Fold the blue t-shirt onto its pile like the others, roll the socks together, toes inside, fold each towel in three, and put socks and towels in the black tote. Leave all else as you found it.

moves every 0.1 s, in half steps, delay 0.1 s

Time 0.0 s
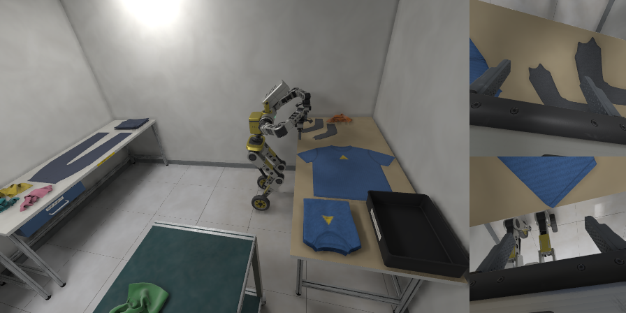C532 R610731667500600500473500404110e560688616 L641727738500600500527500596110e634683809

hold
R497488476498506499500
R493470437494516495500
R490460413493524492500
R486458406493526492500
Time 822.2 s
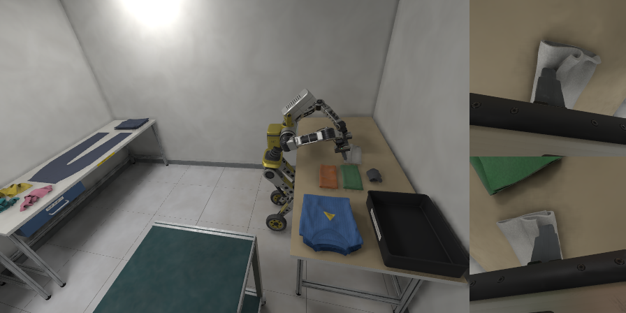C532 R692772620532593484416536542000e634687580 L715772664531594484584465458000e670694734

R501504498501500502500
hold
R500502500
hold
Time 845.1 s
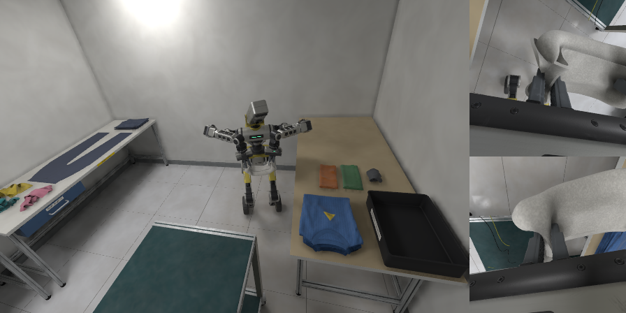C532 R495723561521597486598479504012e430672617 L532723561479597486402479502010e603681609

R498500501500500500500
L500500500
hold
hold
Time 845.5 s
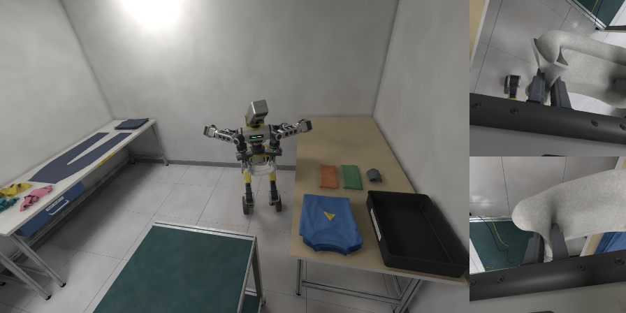C532 R495723561521597486598479505012e430672617 L533723561479597486402479501010e603681609

R500500500500500500500 L500500500500500500500 B501500500
B508500499
B519500499
B533500498
B544500497
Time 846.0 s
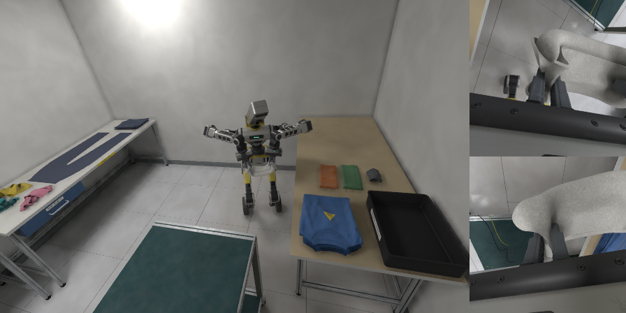C532 R495723558522597486598479505012e430672614 L532723558479597486402479501010e603681605

B553500496
B560500495
B564499495
B564499495
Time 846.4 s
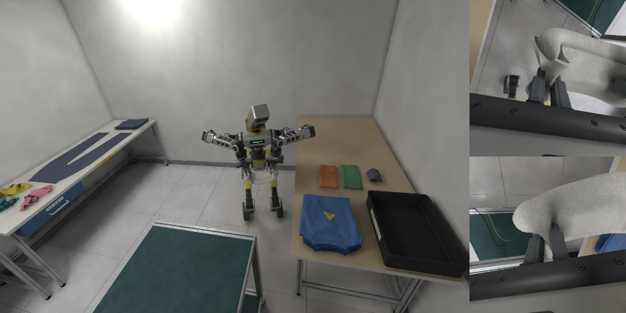C532 R493723536521597486598479504012e429672593 L531723535478597486402479502010e602681582

B561500496
B556500496
B548500496
B538500497
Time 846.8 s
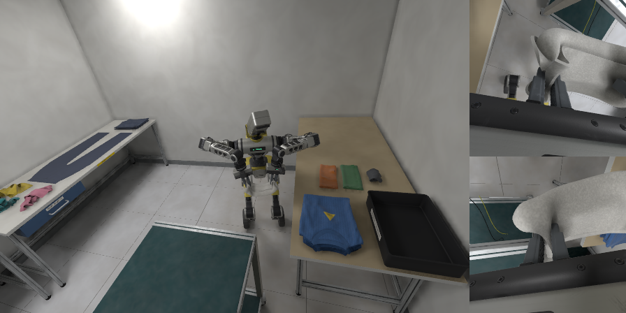C532 R491723509521597486598479502012e427672567 L528724508478597487402479503010e600681554

B526500498
B513500499
B505500504
B507500516
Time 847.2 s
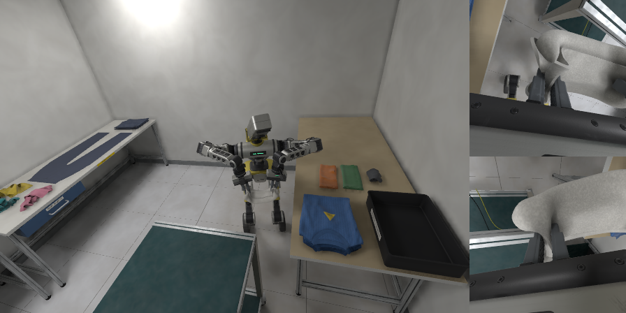C532 R489723497521597486598479502012e426672555 L526724496478597487402479504010e598681542

B514500531
R501502496 L503502497 B522501546
R501502498 L504502499 B528502557
B533502566
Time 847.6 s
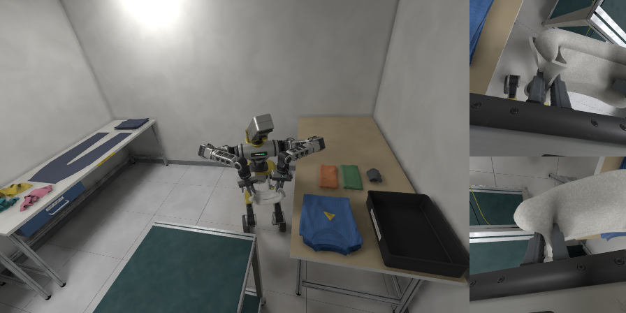C532 R499723490522597487597479510012e431672543 L536723492479597485402479496010e605681544

R502500499 L504500499 B535502571
B535502572
B533502569
B530502562
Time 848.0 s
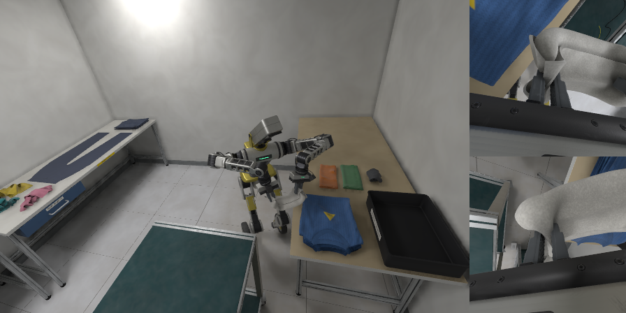C532 R527723475524597492593479529012e450672513 L563723485483597481405479477010e619681549

B525501553
B519501540
B512500526
R496500501 L498500501 B505500511
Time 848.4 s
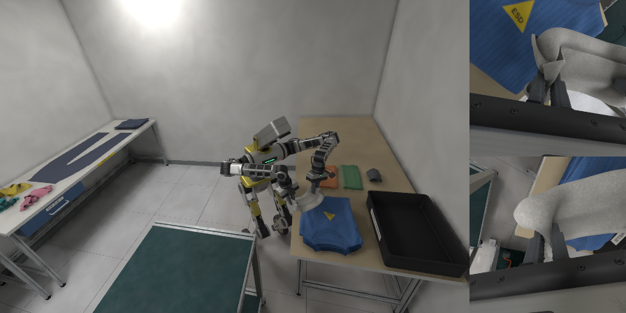C532 R550723467525597496588479544012e468672492 L584723483486597479410478462010e629681556

R494500500500498500492
L498498501 B500500501
B502500504
R500500500 L502500499 B503500506
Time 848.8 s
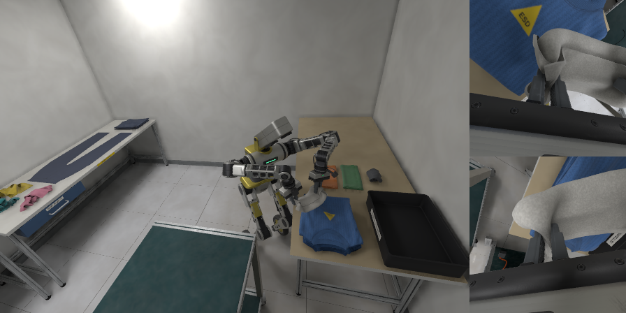C532 R553723467526597497586478545011e470672490 L586723483486597478411479460010e630681557

B504500507
B504500508
B505500509
B505500511
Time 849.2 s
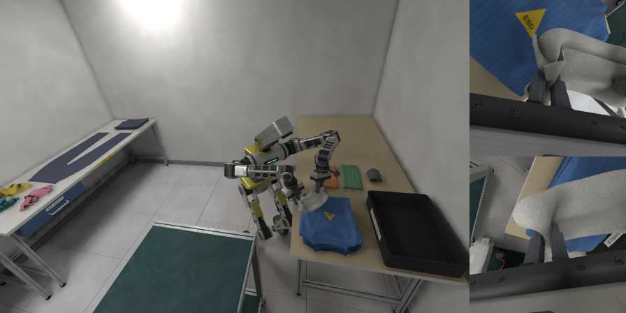C532 R556723466525597498586479547011e473672488 L589723483487597478412479458010e631681557

B506500512
B506500513
B507500514
B507500515
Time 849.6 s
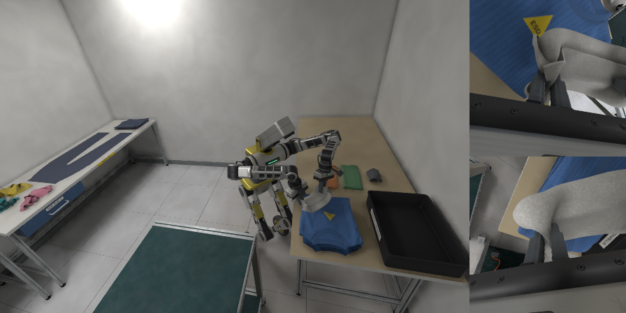C532 R561723465526597499584479550011e477672484 L594723483488597478413479455010e633681559

B508500516
B508500517
B508500517
B508501517
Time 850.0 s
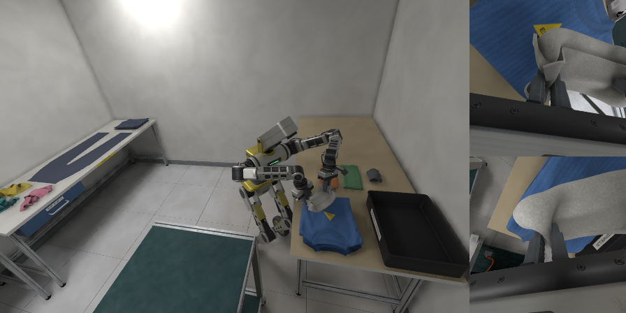C532 R568723464526597500581479554011e483672479 L600723484489597477415479451010e636681561

B509501518
B509500518
B509500518
B508500517
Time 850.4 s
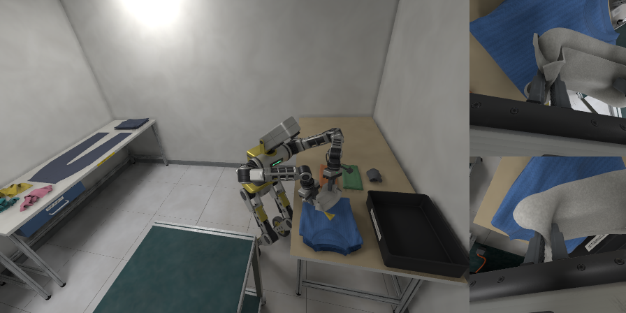C532 R576723464525597501578479558011e491672474 L607723485490597476418478447010e638681564

B508500517
B508500517
B508500517
B508500516
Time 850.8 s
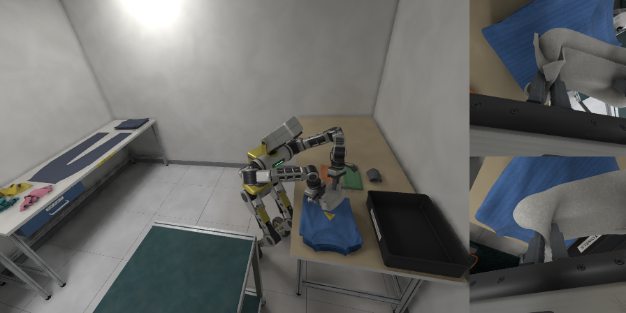C532 R584723464525597503575479562011e498672469 L613723486491597476421479443010e641681567

B507500515
B506500514
B506500513
B506500512
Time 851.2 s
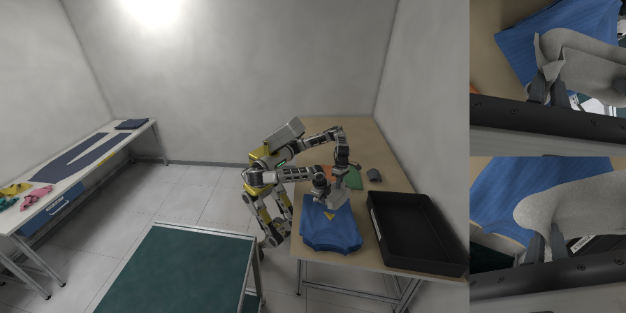C532 R591723464525597504572479566011e505672465 L619723488492597476424478439010e643681570

B505500510
B504500509
B504500508
B504500507
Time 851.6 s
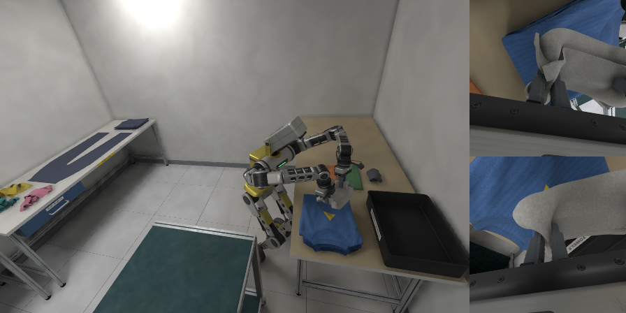C532 R596723464525597505570479568011e510672463 L623723489493597475426478437010e644681572

B503500505
B501500503
hold
hold
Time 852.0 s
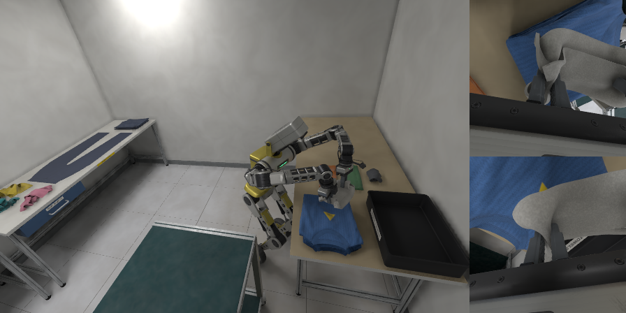C532 R598723464525597505569479569011e512672461 L625723490493597475427478435010e645681573

hold
R500500500500500500500 L500500500500500500500
hold
hold
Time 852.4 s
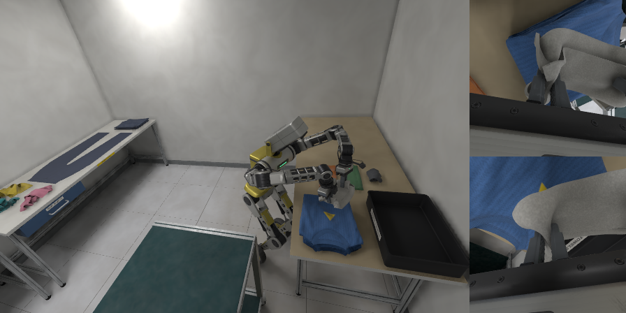C532 R598723464525597505570478569011e512672462 L625723490493597475426478436010e645681573

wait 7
R500500500500500500500 L500500500500500500500
hold
hold
hold
hold
hold
B500500509
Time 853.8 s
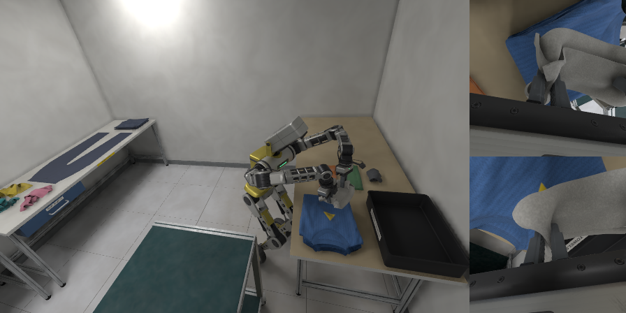C532 R598723464525597505570478568011e512672462 L625723490493597475426478436010e645681573

B500500524
B500500542
R502500501 L503500503 B500500555
B500500563
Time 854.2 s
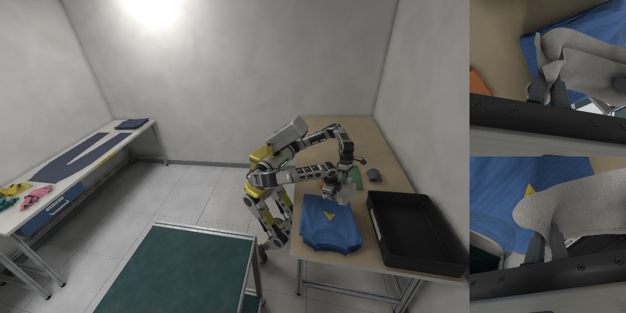C532 R607723470525597507564478574011e519672460 L632723498495597474432478430010e644681580

R501500502 B500500563
B500500558
B500500547
B500500531
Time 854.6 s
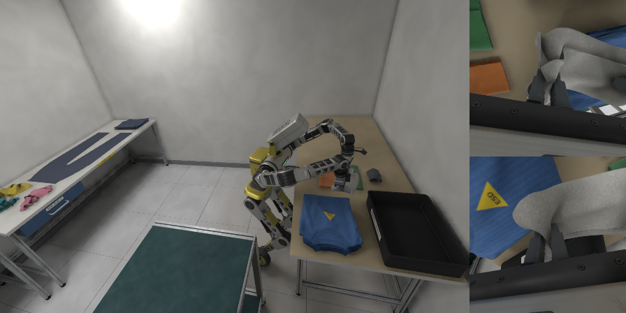C532 R624723486523597511549478584011e540672460 L643723517500596474446478419010e640681601

B500500513
R497500497 L499500498 B501500502
B504500499
B506500499
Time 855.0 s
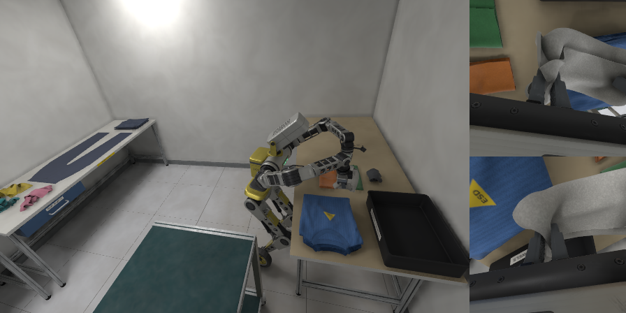C532 R627723489523597512546478586011e546672460 L645723521501597474449478417010e638681607

L502500499 B508500500
B509500500
B509500500
B509500500
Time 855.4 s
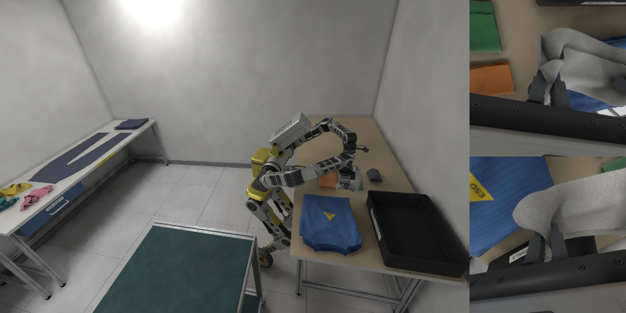C532 R630723487523597512546478586011e548672459 L648723519501597474449478417010e641681605

B508500500
B506500500
B504500500
hold
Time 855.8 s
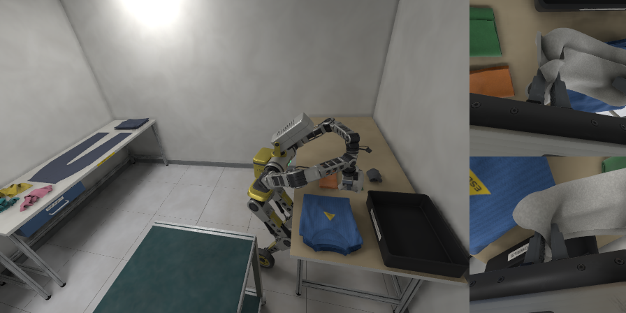C532 R632723485523597512546478586011e551672457 L651723517501597474449478417010e644681603

hold
hold
R500500500500500500500 L500500500500500500500
hold
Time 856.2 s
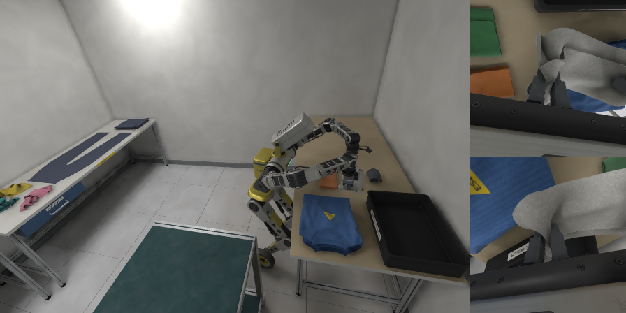C532 R632723485523597512546478586011e551672457 L651723517501597474449478417010e645681603

hold
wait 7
R500500500500500500500 L500500500500500500500
hold
hold
